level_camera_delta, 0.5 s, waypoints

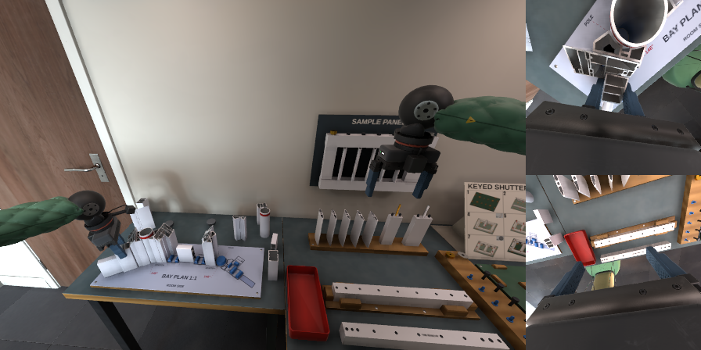R 339 267 422, 0 100 0, 100 0 -7, 110. L -490 543 475, 14 99 8, 47 0 -88, 32. Base. Camera 641, 0 46 89, 100 0 0

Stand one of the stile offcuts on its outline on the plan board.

R500500500 L499501500500500500515 B500500500
